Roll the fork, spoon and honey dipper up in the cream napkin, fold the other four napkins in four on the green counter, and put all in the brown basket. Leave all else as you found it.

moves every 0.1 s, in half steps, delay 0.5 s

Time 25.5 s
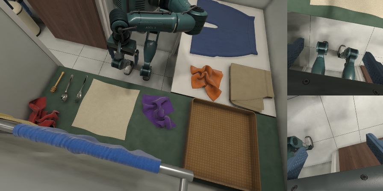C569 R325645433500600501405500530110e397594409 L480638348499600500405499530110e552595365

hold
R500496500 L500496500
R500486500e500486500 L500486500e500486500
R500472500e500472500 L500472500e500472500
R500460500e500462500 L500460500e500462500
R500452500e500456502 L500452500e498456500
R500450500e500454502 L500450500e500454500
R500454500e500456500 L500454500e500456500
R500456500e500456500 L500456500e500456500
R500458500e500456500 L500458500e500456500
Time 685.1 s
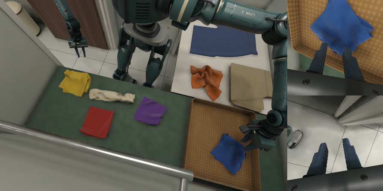C569 R396701399491595471406483472029e376593459 L619655247502592461528537588030e617577339

L498478506498504474500e504500510
L498478504498504474503e502502504
L498478502496504474500
L498480504496504474500
L496478504498504476500
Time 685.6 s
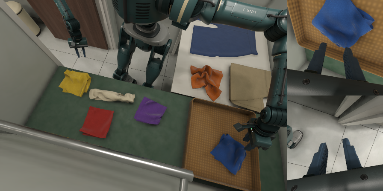C569 R396701399491595471406483472029e376593459 L619651248519589458537533587033e618574341

L496476504498504476500
L498478504496504476500
L498482504496502480503
L498486502498502486500
L498492502500502490500
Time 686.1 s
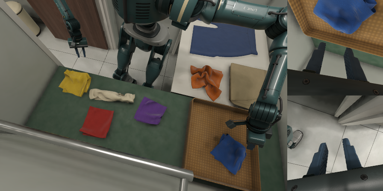C569 R396701399491595471406483472029e376593459 L618645249538581454548525584036e618574342

L500496500
L500500500500500498500
L500500500
hold
L498500500
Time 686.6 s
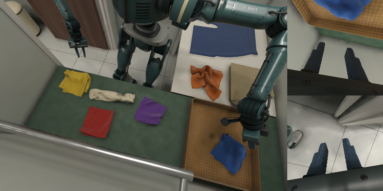C569 R396701399491595471406483472029e376593459 L618639250550571451554518582039e618574341

L490500500500500498500
L478502498500502494500
L464502498498502490500
L454502496498502486500
L450502496498502486500
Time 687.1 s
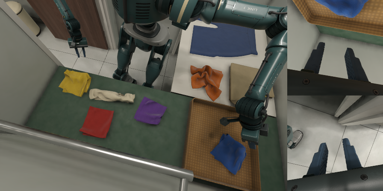C569 R396701399491595471406483472029e376593459 L617639250552571451554517582039e618574341

L450504498498502486500
L450504498498500486500
L452502496498502486500
L456502496498502488500
L462502498498502490500
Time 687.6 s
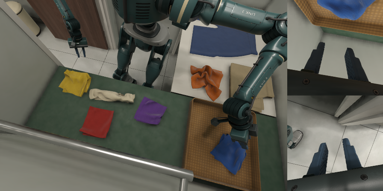C569 R396701399491595471406483472029e376593459 L607640250557565450557513581039e616579336

L470502498498500492500
L478502498500500494500
hold
L498500500
hold
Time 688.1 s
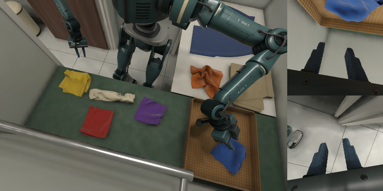C569 R396701399491595471406483472029e376593459 L595640249564557448559507580039e611587328

hold
L482502506502498506500
L460504514506496512500
L438510523512494518500
L424514529516492522500
L418518531516492524500
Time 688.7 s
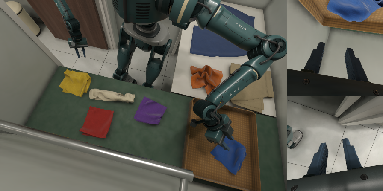C569 R396701399491595471406483472029e376593459 L592641249565555448559506580039e610589326

L416520531516492526500
L416522531516490526500e470522472
L420526531516490524500e468520472
L422528529516492524500
L420528531516492526500
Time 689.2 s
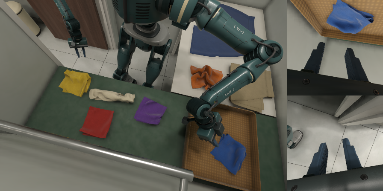C569 R396701399491595471406483472029e376593459 L578643254559569457554506584039e605594321

L422526531516492526500
L422530531516492524500
L422534529516494522500
L424536529518496520500
L426540529518498520500
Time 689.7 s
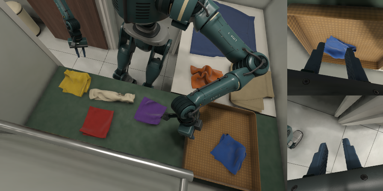C569 R396701399491595471406483472029e376593459 L555650262543586472546506589039e597601314

L426544529516498520500
L428548529516496520500
L430552529516496518500
L436550527514498516500
L446542522512498516500
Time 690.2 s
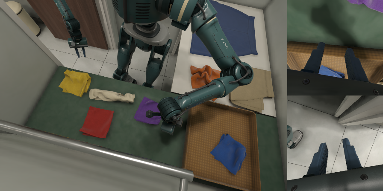C569 R396701399491595471406483472029e376593459 L534658270525596489540500592039e587609310

L460532516510498512500
L472524510506498508500
L486512506502500504500
hold
L500500500
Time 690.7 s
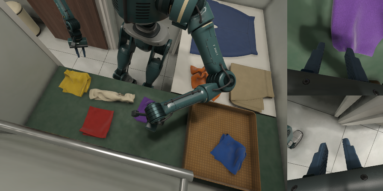C569 R396701399491595471406483472029e376593459 L515672277508600504538493592039e578618309

hold
L500502500
L502510498500496500500
L502518498502492500500
L502522498502490500500
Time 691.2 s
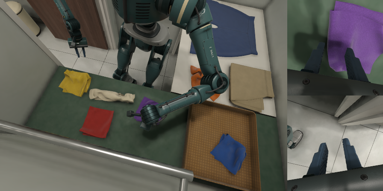C569 R396701399491595471406482472029e376593459 L510676279503600508538492592039e576620309

L502522498500492500500
L502514498500494500500
hold
hold
hold
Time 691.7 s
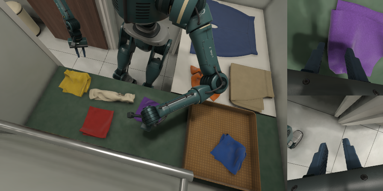C569 R396701399491595471406483472029e376593459 L511679279503600509533491594039e576621309

L500502500
L500504500
L500506500
L500506500
L500508500
L500508500
L500506500
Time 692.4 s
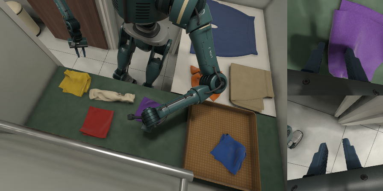C569 R396701399491595471406483472029e376593459 L511681279502600509531491595039e576622310

L500506500
L500506500
L500508500
L500508500
L500506500
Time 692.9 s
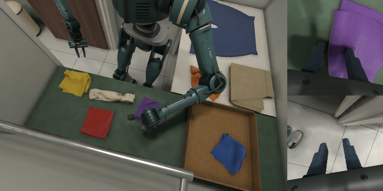C569 R396701399491595471406483472029e376593459 L511683279502600509531491595039e575623310

L500506500
L500508500
L500508502
L500506502
L500506500
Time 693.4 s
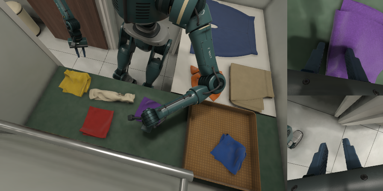C569 R396701399491595471406483472029e376593459 L511685279502600509531491595039e575623310

L500500500
hold
hold
hold
hold
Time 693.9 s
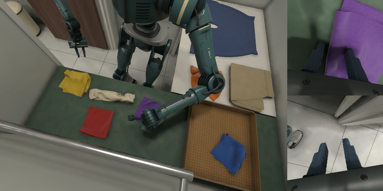C569 R396701399491595471406482472029e376593459 L511686279502600509531491595038e575624311

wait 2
L500502500
L500504500
L500506500
L500506502500500500495
hold
L502504504500500500491
L502504506
L502504506502500500496
L502504506
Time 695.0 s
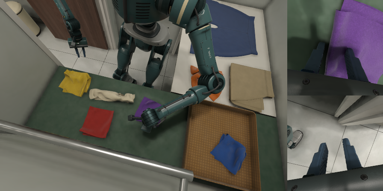C569 R396701399491595471406482472029e376593459 L511686279502600508531491595038e575624311

L502504506502500498493
L504504508
L502504506502500500496
L502504506
L502504506500500500495
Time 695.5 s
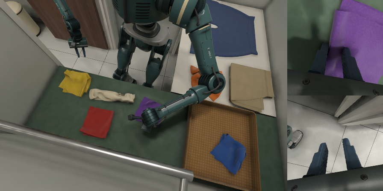C569 R396701399491595471406483472029e376593459 L511686279502600508531492595026e576624311

L502504506
L502504506500500500494
L504504508502500500494
L504504506502500500495
L502504504500500500495
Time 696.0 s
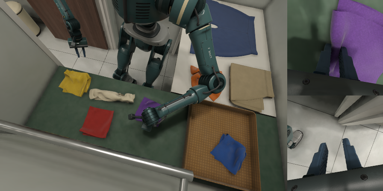C569 R396701399491595471406483472029e376593459 L511687280502600508531492595013e576624311

L502504502500502500495
L502504502
hold
hold
L502498496500494498500
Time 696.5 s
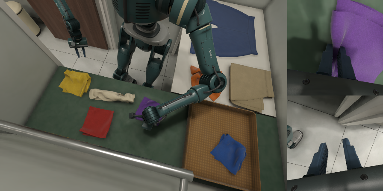C569 R396701399491595471406483472029e376593459 L512687281502600508531492595010e577624312

L504490492498488498500
L506486486496480498500
L508486482496476498500
L508488482496474498500
L510492482496472500500
L512494484496472500500
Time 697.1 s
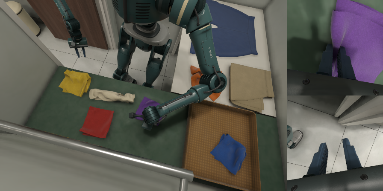C569 R396701399491595471406483472029e376593459 L512686281502600508529491595010e577623311

L512496486496474500500
L512498486494474500500
L512498488496474500500
L512496490496474500500
L514498490496472500500
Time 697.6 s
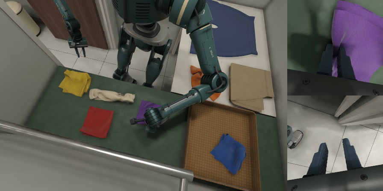C569 R396701399491595471406483472029e376593459 L514683277502600506505494600010e579623312

L516498492496472500500
L516498494496474500500
L516496494496474500500
L518498494498474502500
L520498496498472502500
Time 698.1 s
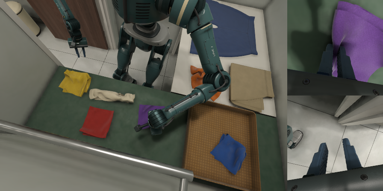C569 R396701399491595471406483472029e376593459 L518682273501600502480499598010e581622313

L520498498498472502500
L520498500498474500500
L522498500498474500500
L522496498498474502500
L522498500498474502500
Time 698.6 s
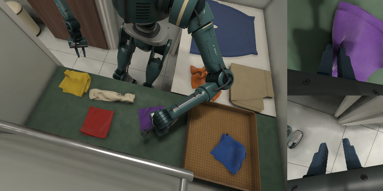C569 R396701399491595471406483472029e376593459 L523682272500600499456501590010e585621315

L522498500498472502500
L522498502498472500500
L522498502498474500500
L522496502498474502500
L522496506500474502500
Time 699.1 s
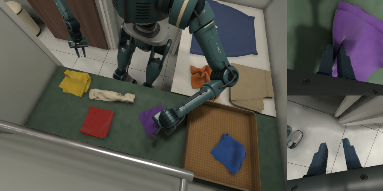C569 R396701399491595471406483472029e376593459 L528681271499600497434502575009e590620317

L522496508500472502500
L522498510500472502500
L524496512500474502500
L524496512498474502500
L524496514498474502500
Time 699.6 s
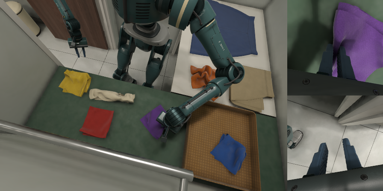C569 R396701399491595471406483472029e376593459 L535680272499600495417502556009e595617320

L528494516500474500500
L530492518500474500500
L534492520500474502500
L536490524502474502500
L534488526502476502500
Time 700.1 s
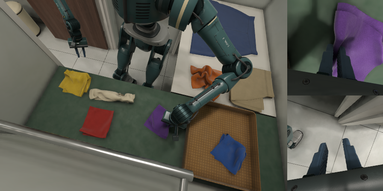C569 R396701399491595471406483472029e376593459 L541679275498600494406500533009e602612324

L532486524500480502500
L526488520500486500500
L518494514502490500500
L508498508
L504500502500498500500
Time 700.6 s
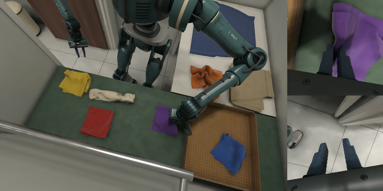C569 R396701399491595471406483472029e376593459 L550677280499600494400499509009e609601328

hold
L500500500
hold
hold
L504488502500502500500
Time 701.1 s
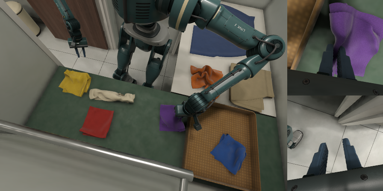C569 R396701399491595471406483472029e376593459 L555675284498600494400498499009e612592329

L510476506500504500500
L518466510500506500500
L524460512500508500500
L528466510498508500500
L530478508498508500500
L536488506500508498500
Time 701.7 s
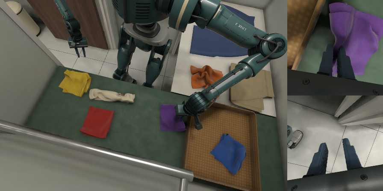C569 R396701399491595471406483472029e376593459 L556672285499600494400499500009e612588330

L542494502500508498500
L548498498500508498500
L550498496500508496500
L552498496498508496500
L550500494498506496500
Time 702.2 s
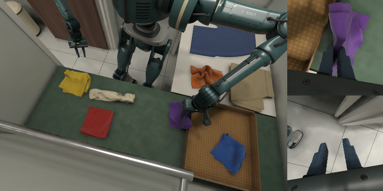C569 R396701399491595471406483472029e376593459 L564665287499600493400499507009e612569332

L548504494498506496500
L546508494498506496500
L544516494498506498500
L544522494498506498500
L542524494498506496500
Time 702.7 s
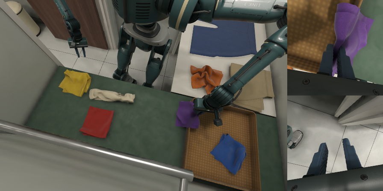C569 R396701399491595471406483472029e376593459 L577664286501600492401502514009e611560335

L542522492
L544520490498504496500
L544518490498504496500
L544516492498504498500
L544514492498504498500
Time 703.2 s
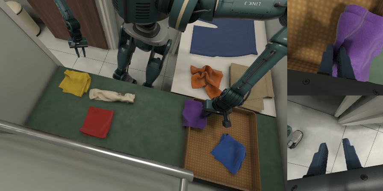C569 R396701399491595471406483472029e376593459 L589669285503599490402505520009e611559336

L544512490
L544512488498502498500
L540510488498502498500
L534508490498502498500
L526508494
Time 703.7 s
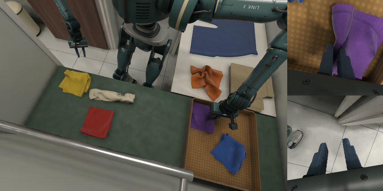C569 R396701399491595471406483472029e376593459 L601674282505599488403508523009e612562335

L518504496500502498500
L510502498
hold
L500500500
hold
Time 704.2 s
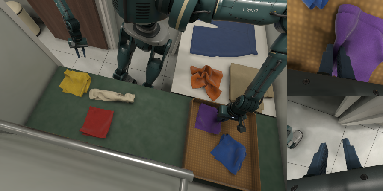C569 R396701399491595471406483472029e376593459 L611677279506599487403509524009e613565335

hold
L510500498
L520500498498500498500
L530500498
L540500496498500498500
L544500494498500496500
L542502494498498496500
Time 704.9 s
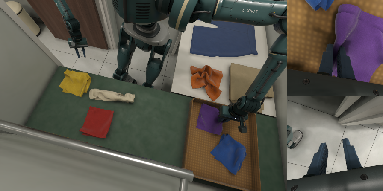C569 R396701399491595471406483472029e376593459 L612677279507599487404510525009e613565335

L542502494498498496500
L544502494498500496500
L544502492498500496500
L544504492496500496500
L544506492496500496500
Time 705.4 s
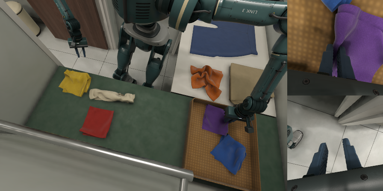C569 R396701399491595471406483472029e376593459 L622677278509598485404513525009e614567336

L542508492496500496500
L542510490498500494500
L540512490498502494500
L534514492
L528514494498500496500
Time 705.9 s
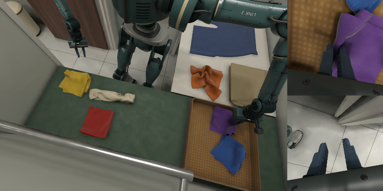C569 R396701399491595471406483472029e376593459 L634678276513598483404517524009e615570336

L520514496
L514512498
hold
hold
L500500500
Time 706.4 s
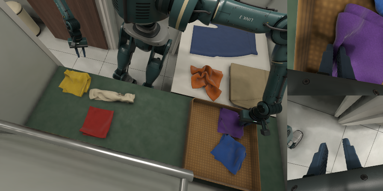C569 R396701399491595471406483472029e376593459 L644681274516597481405520524009e615576334

hold
L500500500500500500510
L500500500500500500507
L502500500500500500523
L502500500
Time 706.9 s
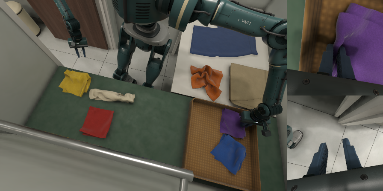C569 R396701399491595471406483472029e376593459 L647683273517597480405522524009e615578334

L502500498
hold
hold
hold
L500484502
L498466504
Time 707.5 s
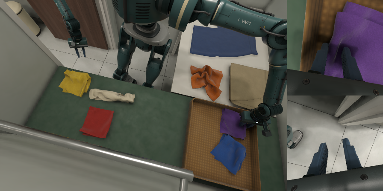C569 R396701399491595471406483472029e376593459 L647683273517597480405522524032e615579334

L494448506502500498500
L488438508506500498500
L486434510512496498500
L482434512518494498503
L476434512522494496500
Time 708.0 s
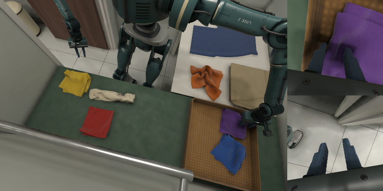C569 R396701399491595471406483472029e376593459 L647679273517596480405522524032e615576335

L472434512524494496504
L468438514522492496500
L466440514522492498500
L466446514520494498500e488476494
L466456512518496498500e486476492
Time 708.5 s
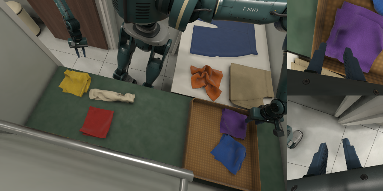C569 R396701399491595471406482472029e376593459 L643662276520598493405522523035e614563338

L472466508514496498500
L480478506510496498500
L490488504
L498496500
hold
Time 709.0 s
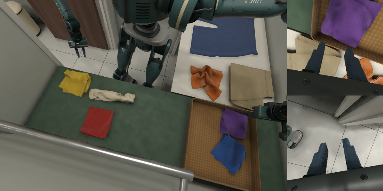C569 R396701399491595471406482472029e376593459 L633646280523596513404520522037e610556337

hold
hold
Le510514508
Le518524514
Le518526516
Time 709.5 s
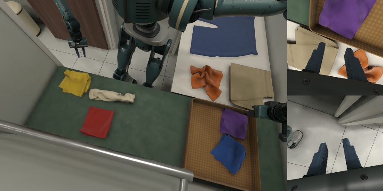C569 R396701399491595471406483472029e376593459 L631643281524595518404520521037e610554336

Le516526512
Le516528514
Le516530512
Le514528512
L500502500e510522510
Le510526508
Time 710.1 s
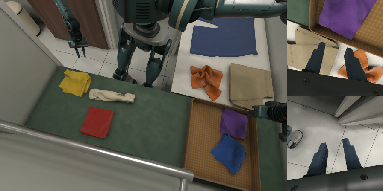C569 R396701399491595471406483472029e376593459 L631643281524596518404520521037e613560339

L488500500500500502500
L470500500
L446500501496500504500
L422502499494502506500
L410502499494502508500
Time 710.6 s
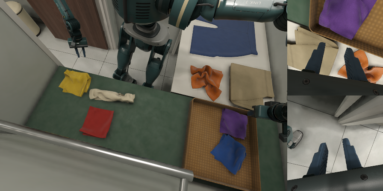C569 R396701399491595471406483472029e376593459 L631643281524595518404520521037e617567342

L406504499496500508500
L406504499496500508500
L408506499494500508500
L408508499494500508500
L406508497494500508500
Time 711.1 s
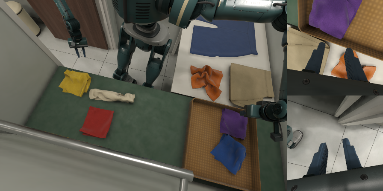C569 R396701399491595471406483472029e376593459 L617643280520597515404517521037e617567343

L406508497496502508500
L406508499496502508500
L408508499494500508500
L410508497494500508500
L410510497494500508500
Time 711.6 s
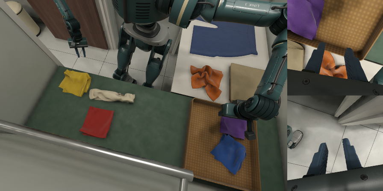C569 R396701399491595471406483472029e376593459 L592645280514599510403511521037e616572339

L408510497494500510500
L408510497496502508500
L410510497496502508500
L410512497496500508500e460548458
L410512499e454544456
